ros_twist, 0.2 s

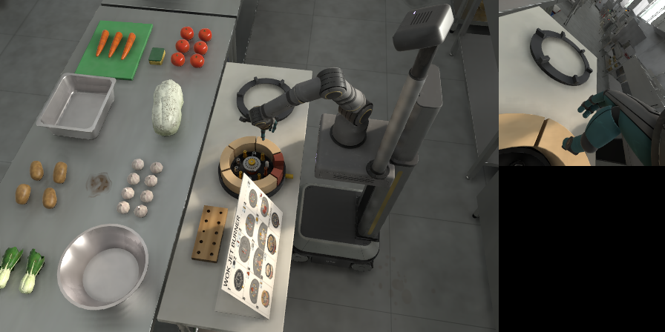R 389 31 110, 2 12 -99, -39 -91 -12, 49, tips 13 8 105, 18 70 106, 3 69 105. Base. Camera 256 1158 1560, 10 -55 -83, -99 -17 -1

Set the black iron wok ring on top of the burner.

twist: {linear: {x: 0.080, y: -0.262, z: -0.058}, angular: {x: 0.02, y: -0.08, z: 0.66}}
gripper: {position: 0.048}
thumb: {thumb_x: 0.000, thumb_y: 0.000, thumb_z: 0.000}
index: {index_x: 0.000, index_y: 0.000, index_z: 0.000}
middle: {middle_x: 0.000, middle_y: 0.000, middle_z: 0.000}
cmd_vel: {linear: {x: 0.000, y: 0.000}, angular: {z: 0.00}}
